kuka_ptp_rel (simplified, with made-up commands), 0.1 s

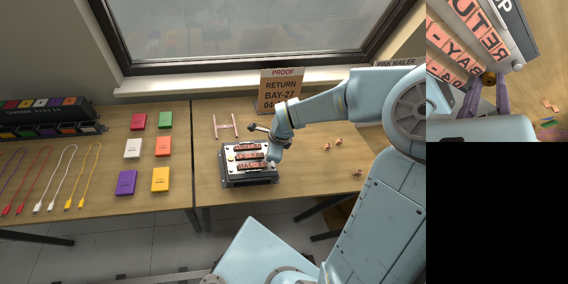R joints -32 25 10 119 -18 41 106, 390 271 84, 1 1 -100, 94 34 1, 26. Torso joints 502. Base. Camera -4 229 628, 45 35 -82, 62 -78 0

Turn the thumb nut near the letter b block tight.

PTP_REL {A1 2.20, A2 0.44, A3 3.45, A4 -0.14, A5 -2.98, A6 0.49, A7 -9.76}
